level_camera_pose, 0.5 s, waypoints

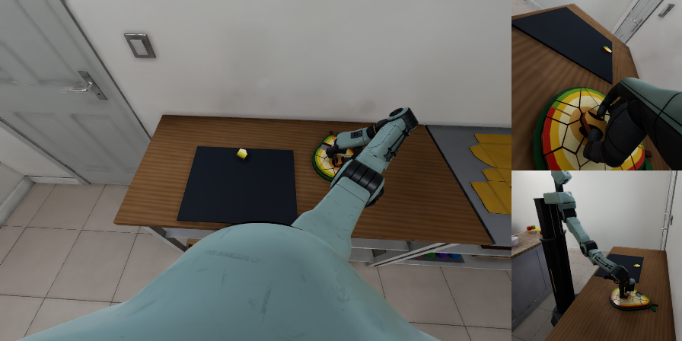R 361 689 513, 0 100 0, -96 0 27, 17, tips 22 31 129, 23 80 130, 8 54 75, -13 52 67. Base. Camera 1574, 0 83 55, 100 0 0
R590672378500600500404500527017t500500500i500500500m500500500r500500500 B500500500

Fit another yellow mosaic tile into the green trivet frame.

R590673378500600500404500527001t501511495i502489495m500499501 B501500500
